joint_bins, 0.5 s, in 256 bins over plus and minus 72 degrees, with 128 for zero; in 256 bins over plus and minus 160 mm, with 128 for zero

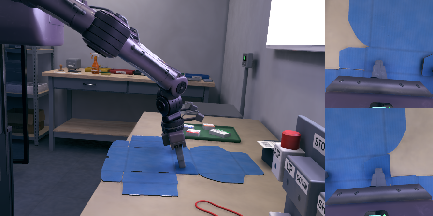R joints 63 16 -98 62 -51 -26 129, 558 -76 22, 26 0 -97, 1 -100 0, 0. L joints 61 18 -96 61 -52 -26 127, 559 93 17, 24 1 -97, 1 -100 0, 0. Torso joints 898. Base. Camera 440 -1073 408, 4 98 -20, 100 -3 6

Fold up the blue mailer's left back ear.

128 128 128 128 128 128 128 1 134 144 129 130 117 145 120 0 128 128 128 128
